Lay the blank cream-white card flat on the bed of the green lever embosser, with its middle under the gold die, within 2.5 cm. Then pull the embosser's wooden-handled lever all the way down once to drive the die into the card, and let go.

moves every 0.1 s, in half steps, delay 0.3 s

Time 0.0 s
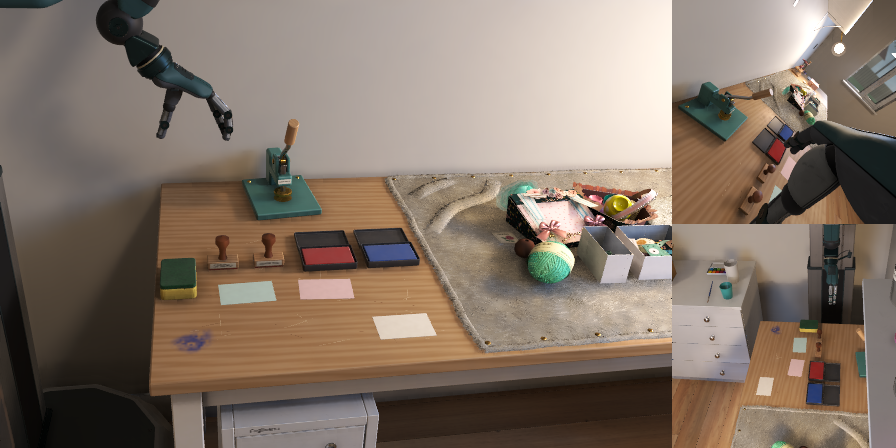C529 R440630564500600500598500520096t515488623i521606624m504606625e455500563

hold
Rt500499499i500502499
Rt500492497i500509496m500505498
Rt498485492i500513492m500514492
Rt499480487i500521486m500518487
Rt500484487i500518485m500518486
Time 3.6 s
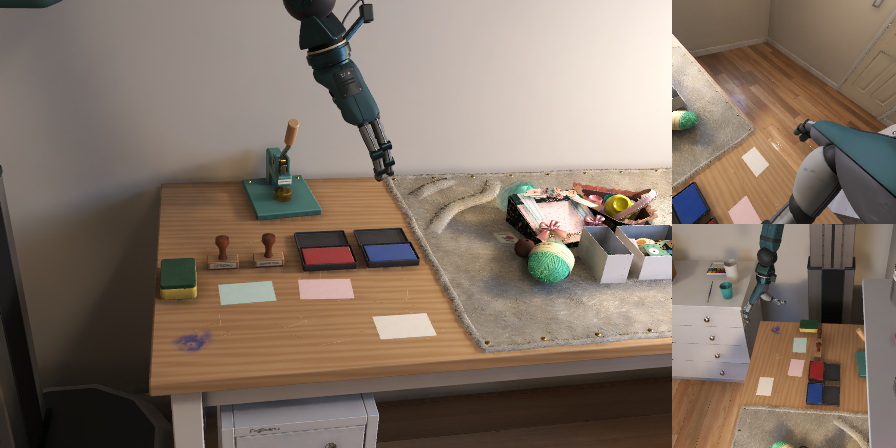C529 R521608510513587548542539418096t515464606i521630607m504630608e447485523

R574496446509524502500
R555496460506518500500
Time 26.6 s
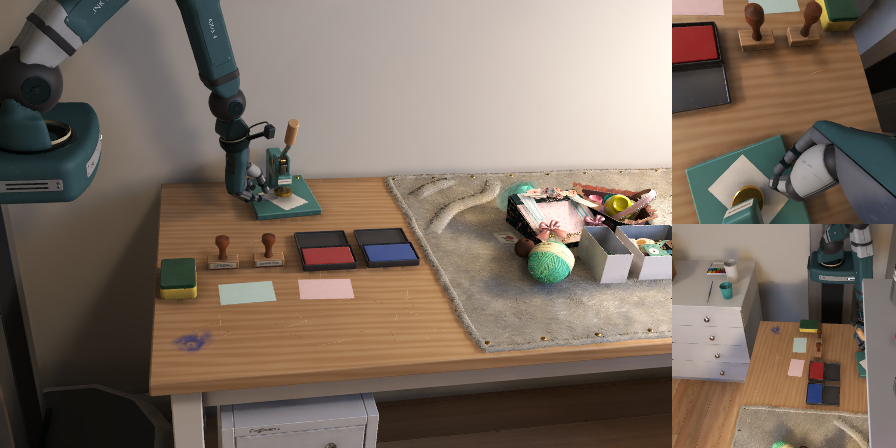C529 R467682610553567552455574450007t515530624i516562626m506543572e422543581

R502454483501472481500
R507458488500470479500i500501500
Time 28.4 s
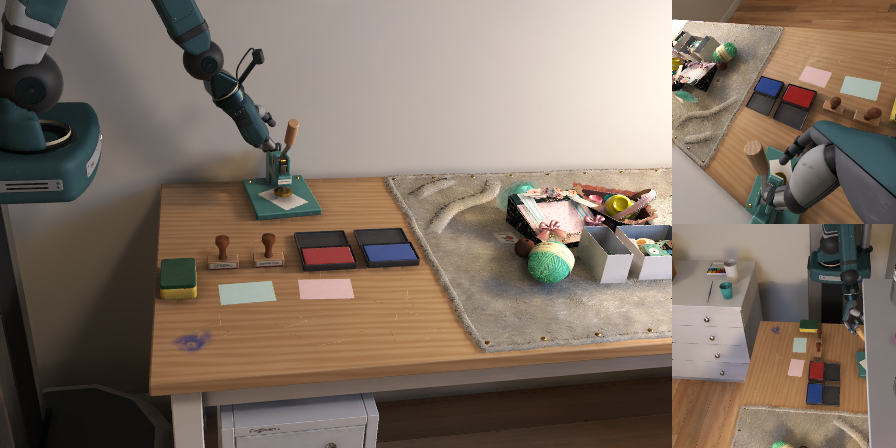C529 R475646604538550578531573438021t515522624i516572625m506543574e402525561

R531500508500502500500
R538502510
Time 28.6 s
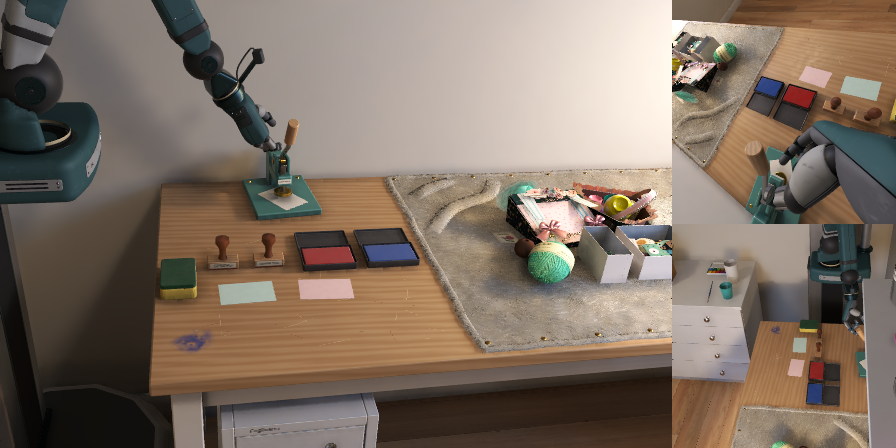C529 R475646604538550578531573439021t515522624i516572625m506543574e402525561

R536502511502502499500
R528506503506508498500
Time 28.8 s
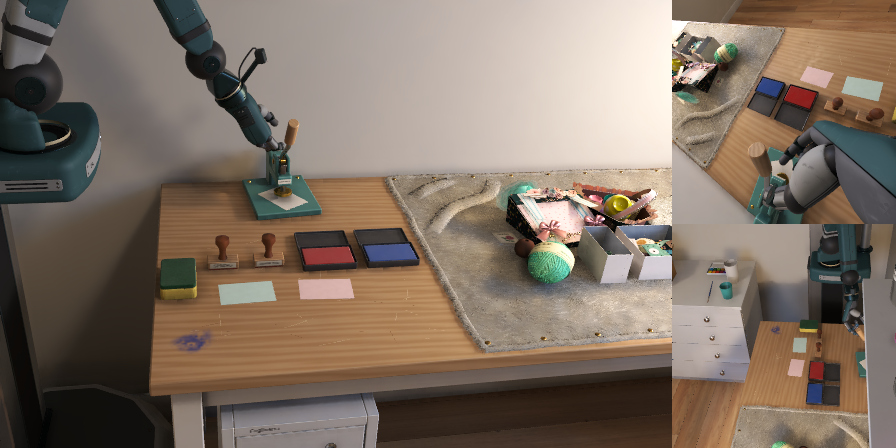C529 R478646605539550578531573438021t515522624i516572625m506543574e404526561

R520514490510514497500
R513524480515520496500
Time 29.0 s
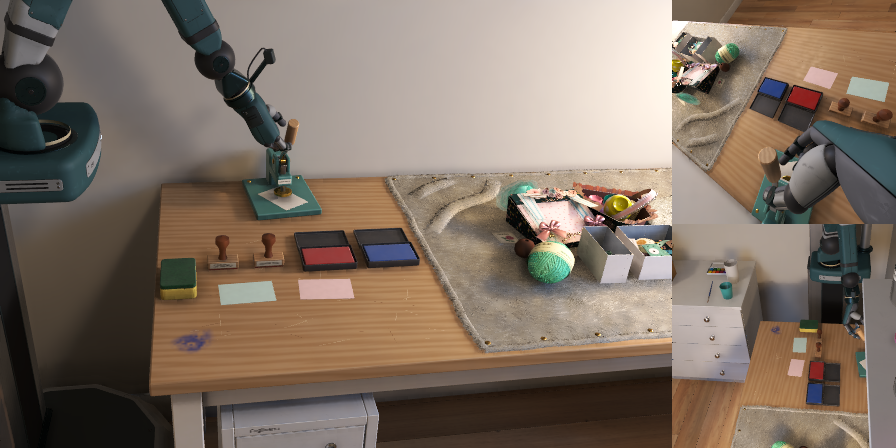C529 R482646606539550577530573438021t515522624i516572625m506543574e406527562

R508530475521526494500
R504532476523528494500
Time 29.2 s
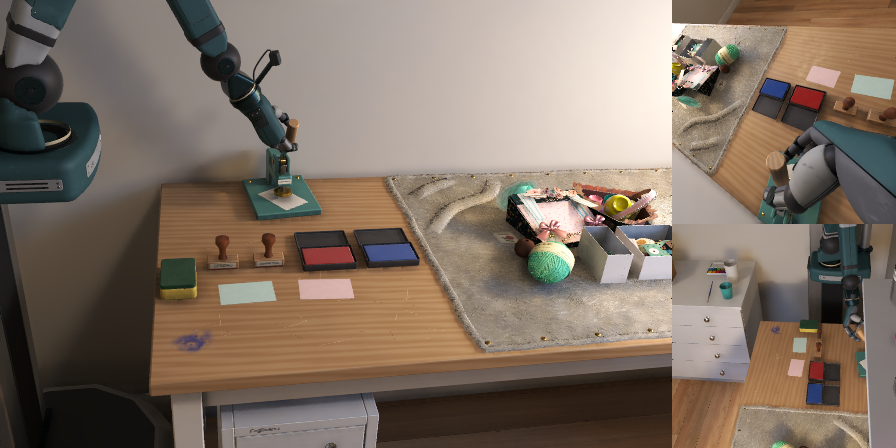C529 R484647606543547577528574439021t515522624i516572625m506543574e408528563

R502532479526528495500
R503532481526528497500t500502500
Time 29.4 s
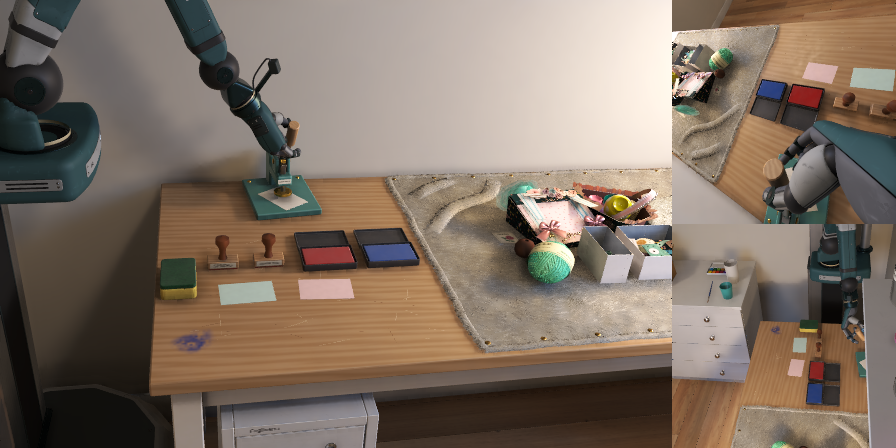C529 R485650603551540576524578442022t515520624i516572625m506543574e412530564

R503534482527528499500t500503500
R502534485527526499500
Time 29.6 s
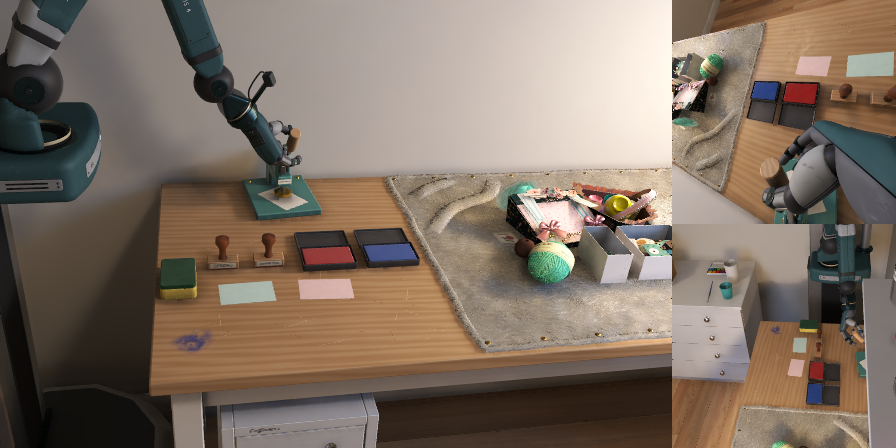C529 R486653601560532574520583448023t515520624i516572625m506543574e416532565

R503534487527526501500t501505500
R501534489528526503500t501506499
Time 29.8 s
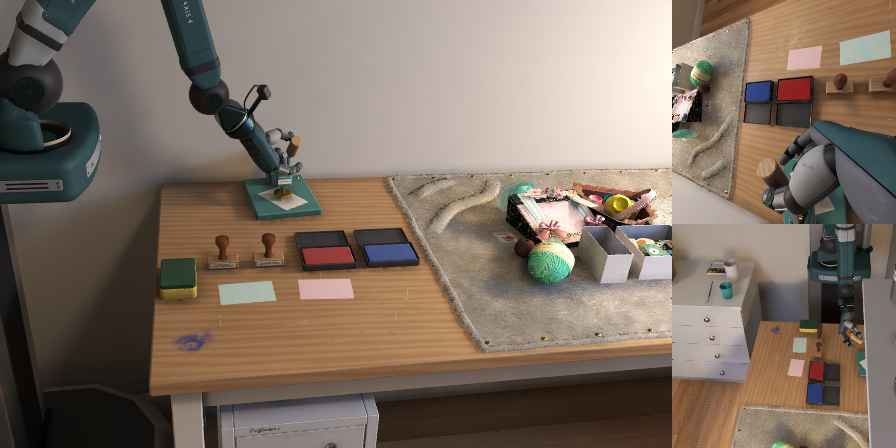C529 R487656599567525570515588454024t515519625i516572625m506543574e420535567

R502534491528524503500t501507499
R500534494524520504500t501508499
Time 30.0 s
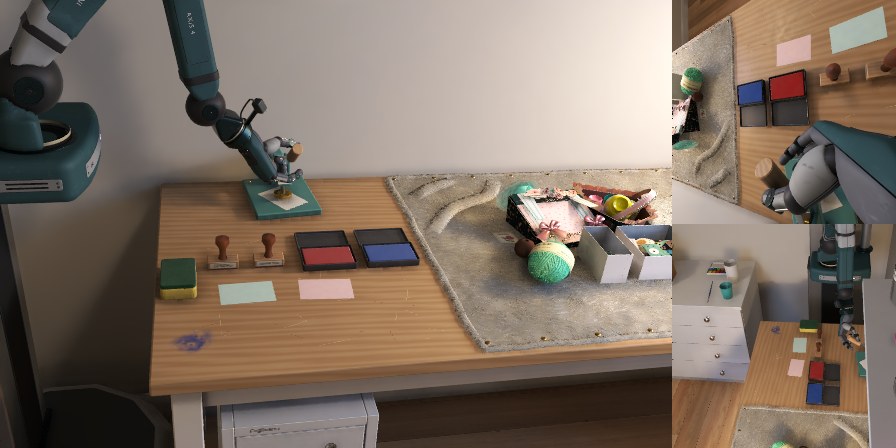C529 R487659598574518565512592462025t515518625i516572625m506543574e424539569

R500532494519516503500
R500530494513512503500t502508499
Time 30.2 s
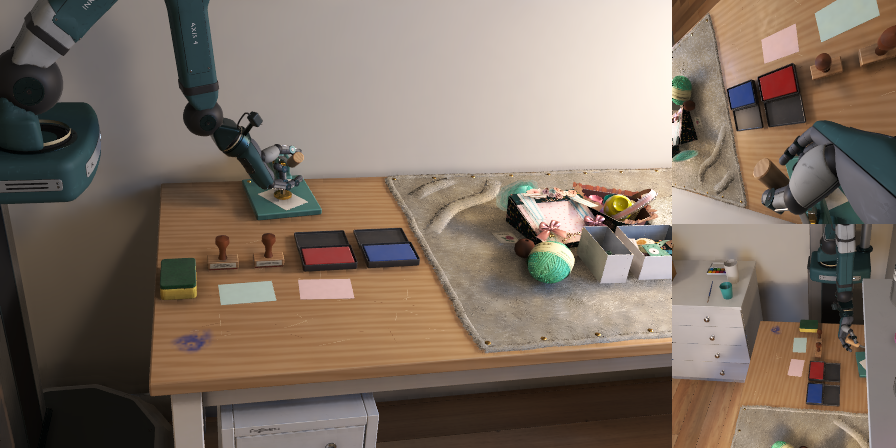C529 R487662597579512560508595471024t514519625i516572625m506543574e428542570

R501532496509508502500
R501534496504504501500t502509499
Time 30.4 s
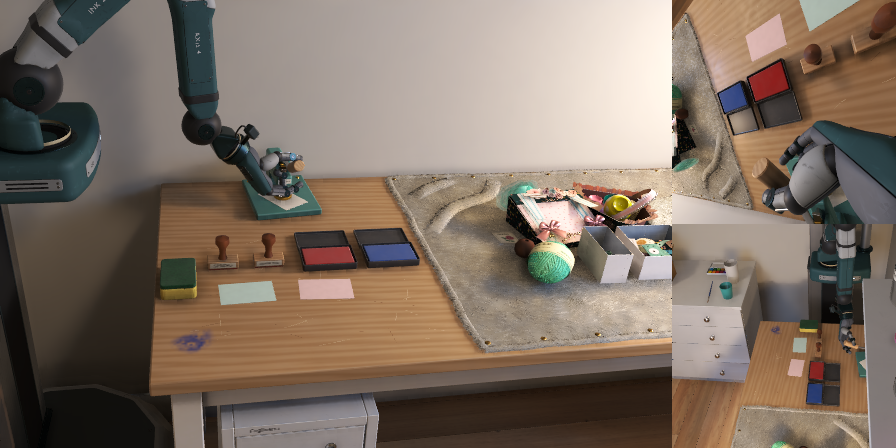C529 R488665596583508556505597478024t514519625i516572625m506543574e431546572

R501536496502504501500
R500534494502504501500t501512498
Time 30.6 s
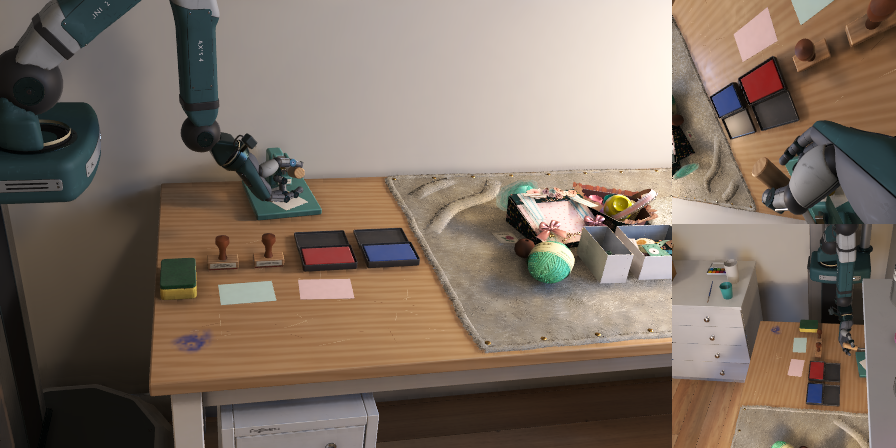C529 R488668596584507553504598481024t515519625i516572625m506543574e433549573

R500534494t501519498
R499528496t502526498
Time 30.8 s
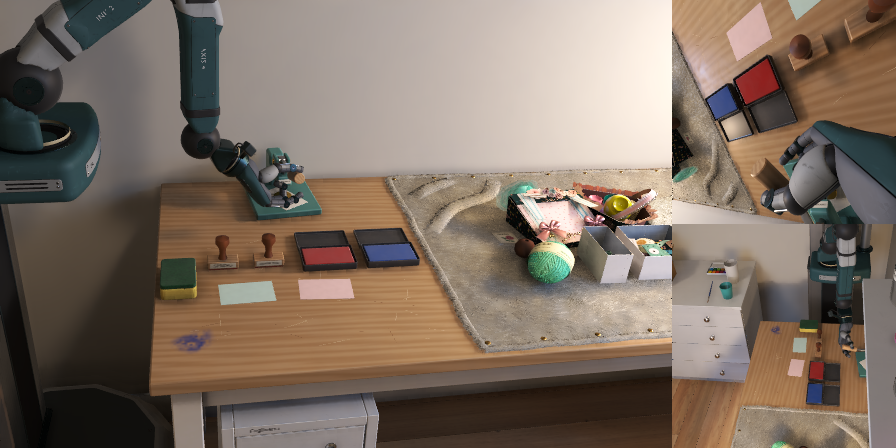C529 R488671595585506552504598482031t515512625i516572625m506543574e436552574

R498520499501500502500t503533497
R498516499t504540496
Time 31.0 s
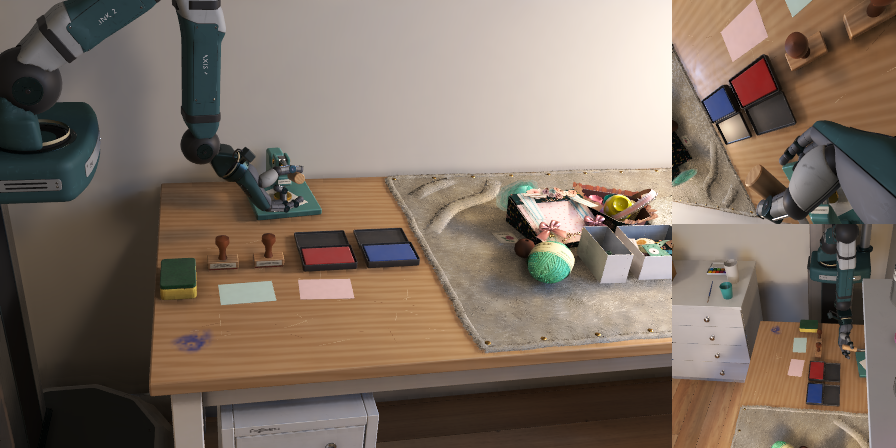C529 R488673595586505552504599483040t514503624i516572625m506543574e437554574

Rt504544495
Rt504547493
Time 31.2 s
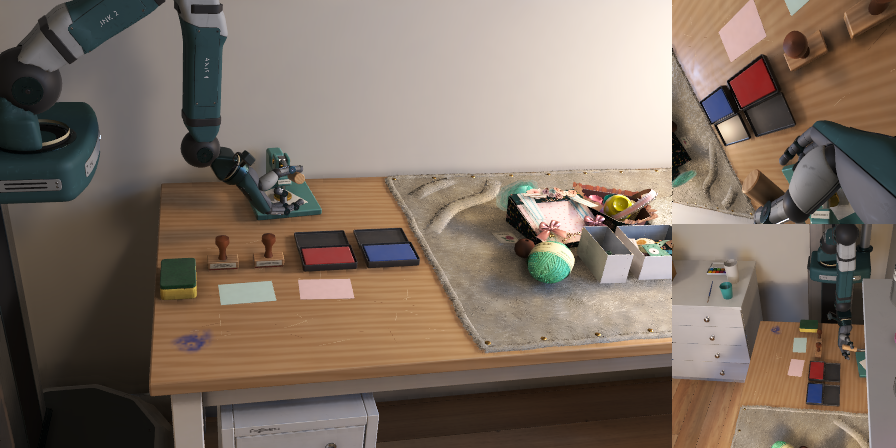C529 R488673595586504551505599484042t514500624i516572625m506543574e438555574

Rt505550492
Rt505551491
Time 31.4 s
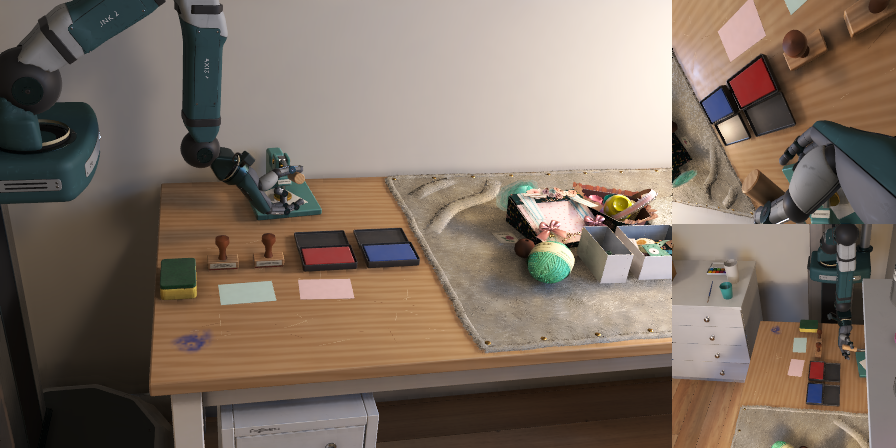C529 R488673595586504551505599484041t514501624i516572625m506543574e438555574

hold
Rt503537495i500511500
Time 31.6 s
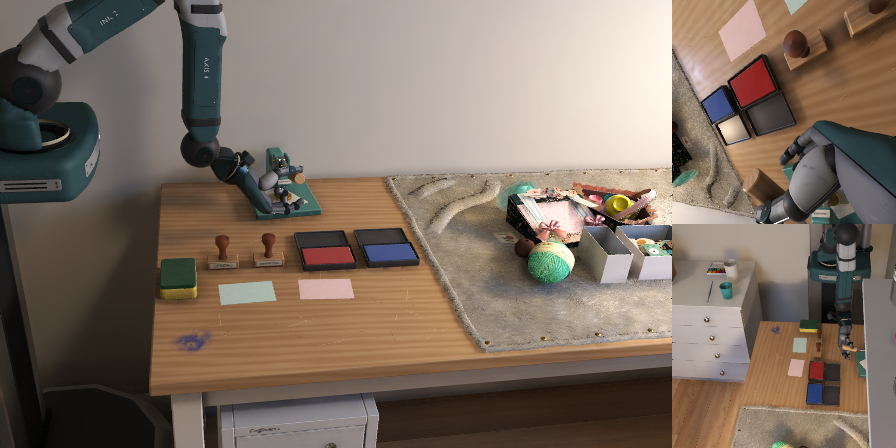C529 R488673595586504551505599484039t514504624i516572625m506543574e438555574

R498506501t502525500i500524500
R497490503497498505500t501514503i500528499
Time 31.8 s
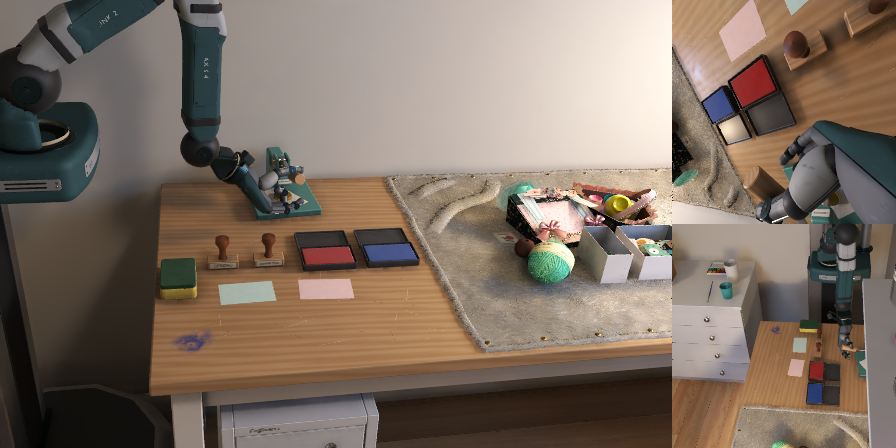C529 R488673595586504551505599484037t515506625i516572625m506543574e438555574

R497474505497496503500t502509503
R500462506494494502500t502502502i500511498
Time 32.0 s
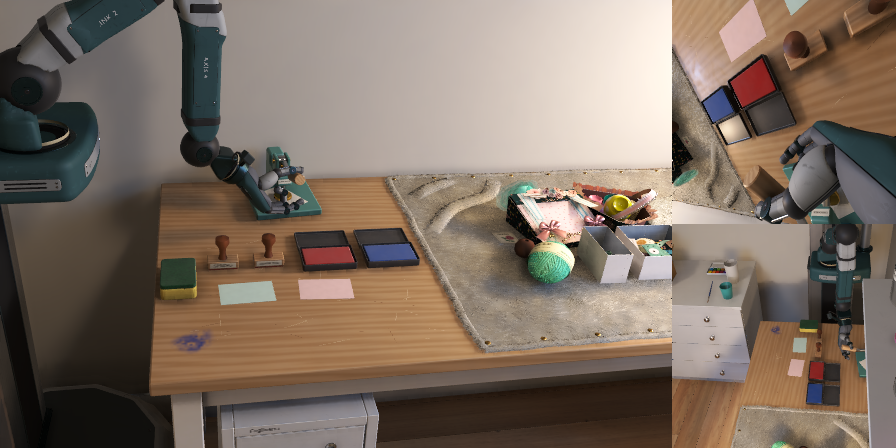C529 R488672595586505551504599484043t514506625i515583626m506543574e437554574

R500460508487488499500t502495500
R500466506479482498500t503493499
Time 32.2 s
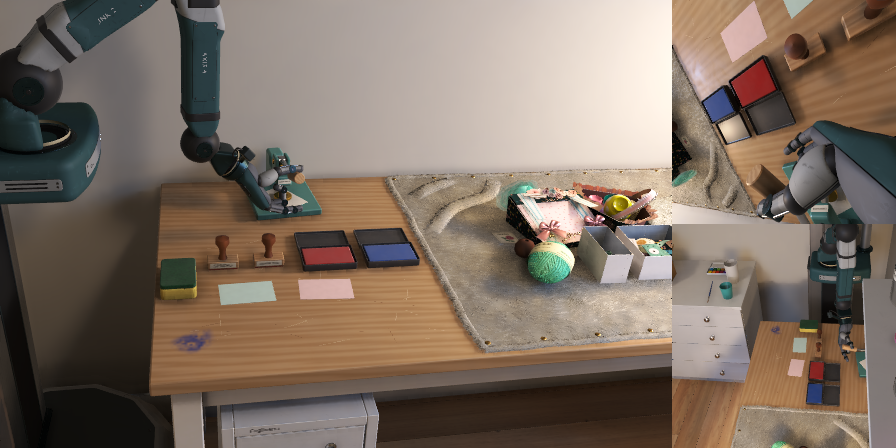C529 R488670595585506552503598483047t514510627i515601625m506543574e434551573

R502468506474478495500t504492499
R502466508472476495500t505492498
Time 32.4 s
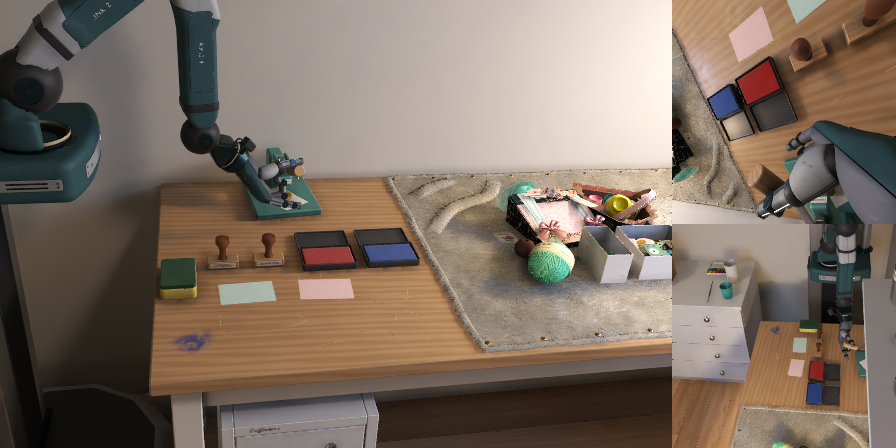C529 R487666596583508555504598479054t513505627i515605624m506543574e431546572

R499464511472474497500t505493498
R499464513471474500500t505495499
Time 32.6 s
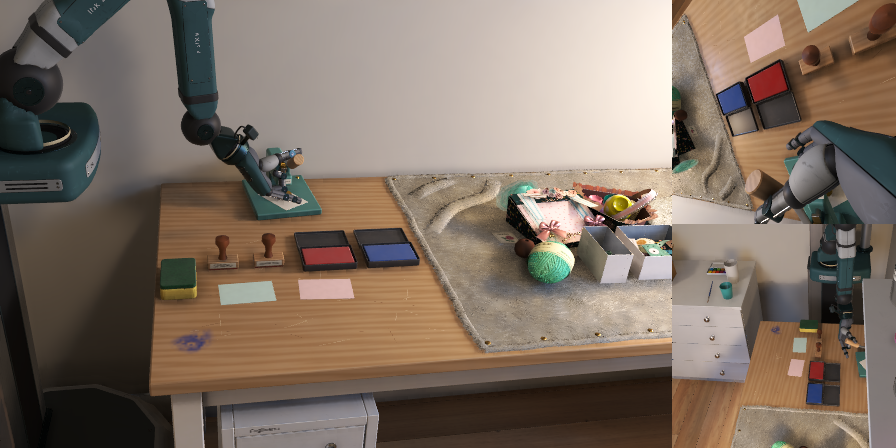C529 R487662596579512560508595470061t513499626i515606624m506543574e428542570

R500466515471472502500t506497499
R498468517471472502500t506497499
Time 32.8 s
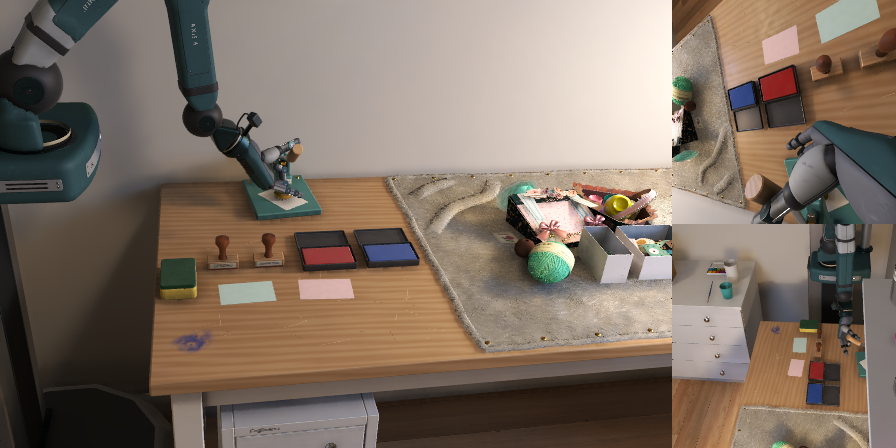C529 R487659597574518565512592462067t514492624i515605624m506543574e424539568

R499468519474472503500t504499499
R498468521474470503500
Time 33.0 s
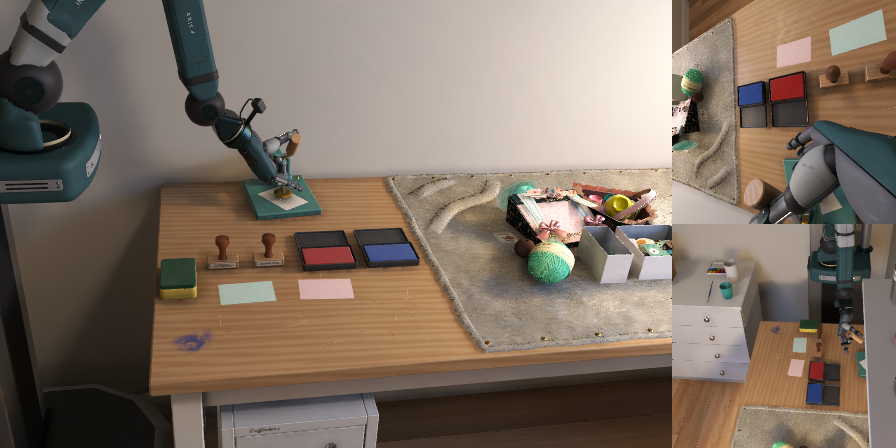C529 R486656599567525570516587454070t516489623i515605624m506543574e420535567

R496466524474470505500t502501500
R492466523475470507500t500501501
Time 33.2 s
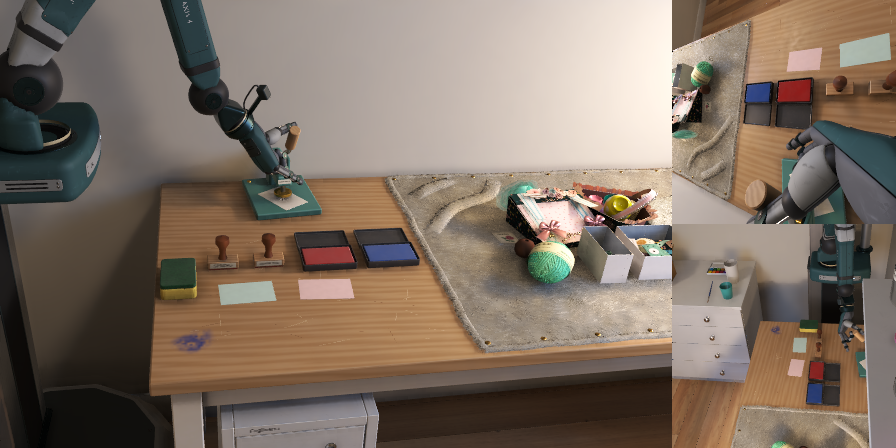C529 R486653600560532573520583447072t519487623i515605624m506543574e416532565

R468466511481476505500t496500501
R436464493488484503500t497500500
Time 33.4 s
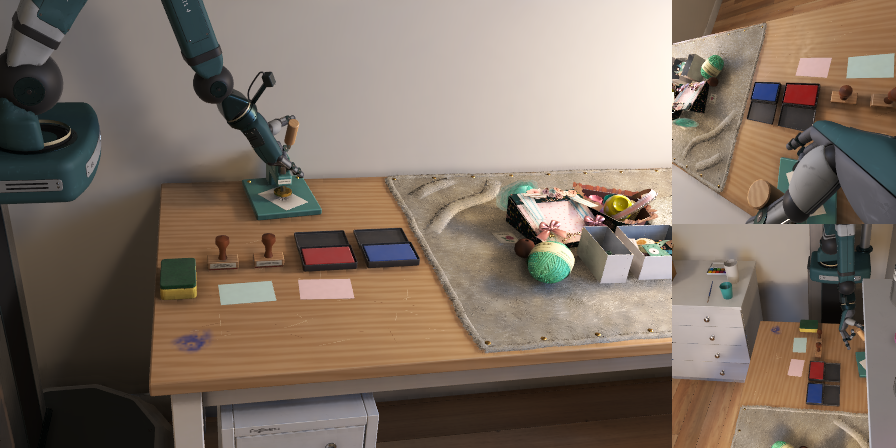C529 R485650603551540576525578442071t520488622i515605624m506543574e412530564

R429470482496492501500t497500500
R442478485498496501500
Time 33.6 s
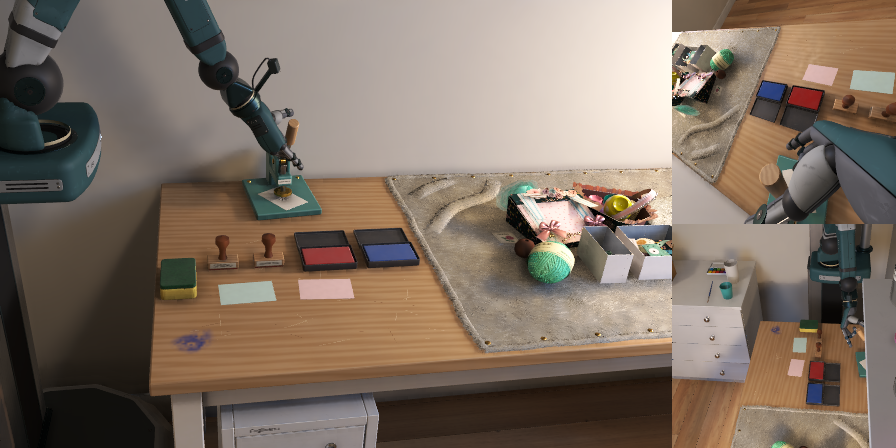C529 R482647604543547577529574439072t519488623i515605624m506543574e407527562

R467490493
hold
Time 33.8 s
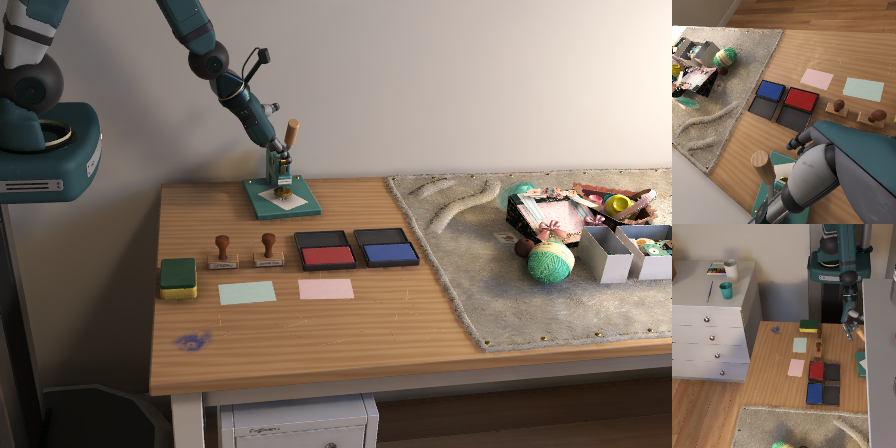C529 R474643602540549578531573438072t517487623i515605624m506543574e399524559

R499500502500500500500
hold
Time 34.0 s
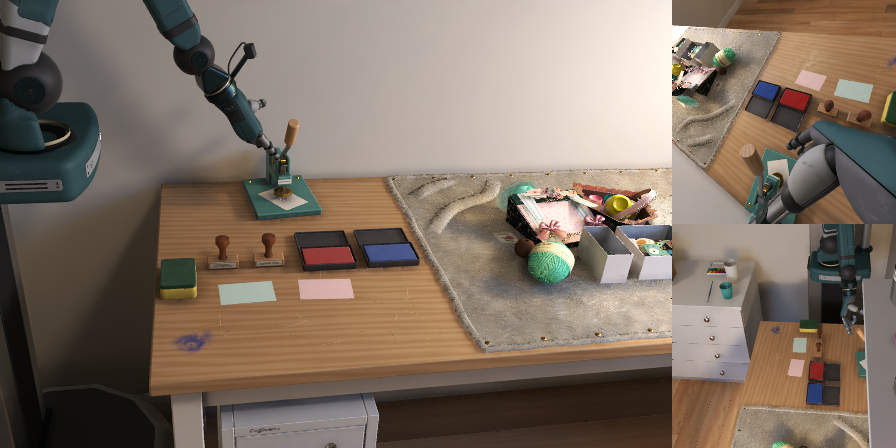C529 R470642601539549578531573439071t516488623i515605624m506543574e396522557

hold
hold
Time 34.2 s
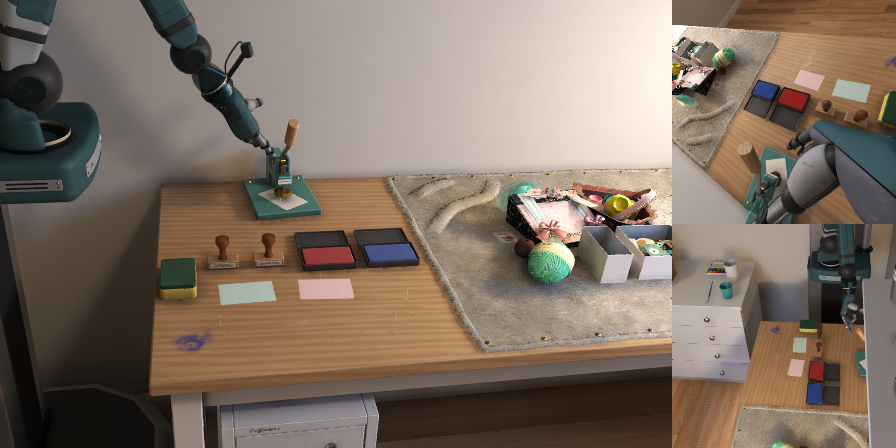C529 R470642601539549578531573439072t516488623i515605624m506543574e395522557

hold
hold
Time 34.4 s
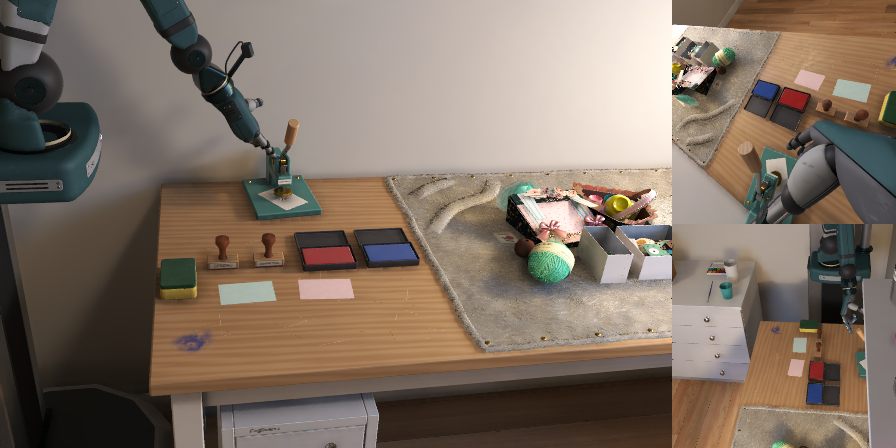C529 R470642601539549578531573439072t516488623i515605624m506543574e395522557

hold
hold
